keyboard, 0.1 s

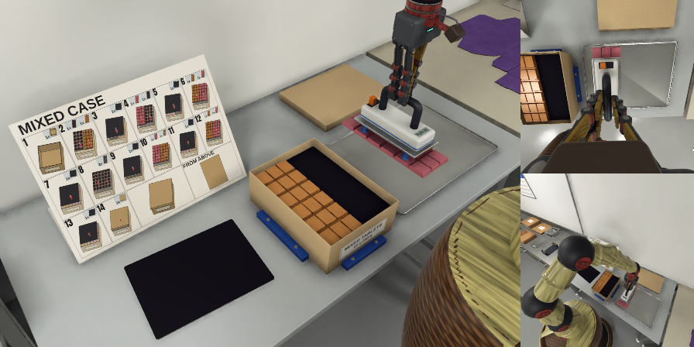R 300 557 835, 1 100 0, 79 0 61, 17. Base. Camera 778, -1 69 72, 100 1 0

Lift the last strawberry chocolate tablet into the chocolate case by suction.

> a16 r7 s15 x8
